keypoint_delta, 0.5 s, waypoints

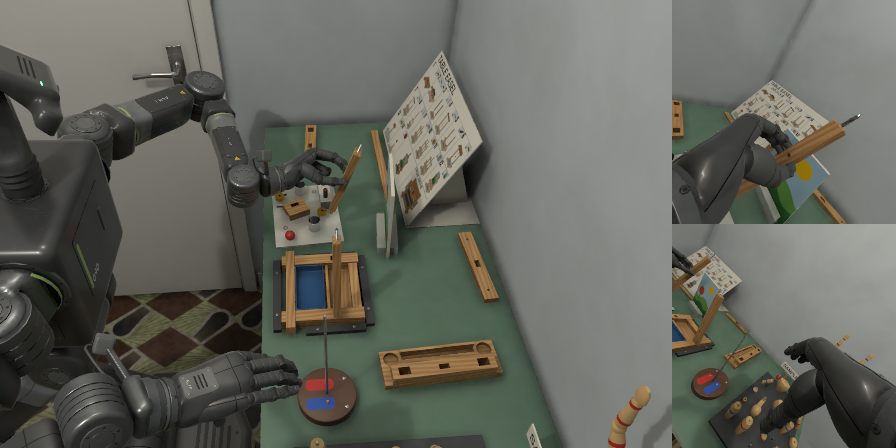R -117 708 382, 37 91 20, 80 -42 43, 96, tips 15 -12 123, 21 106 124, 4 106 125, -13 107 122, -28 104 102. L 13 800 958, 94 29 -17, -23 19 -95, 17, tips 15 -31 124, 24 -62 126, 6 -63 125, -10 -43 56, -22 -42 51. Base. Camera 1021, 0 71 71, 100 0 0

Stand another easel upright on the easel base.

R500500499500501501501501501 L465541404523428566504443540t503478492i498514495m499508496r500500500l500500500 B500500500
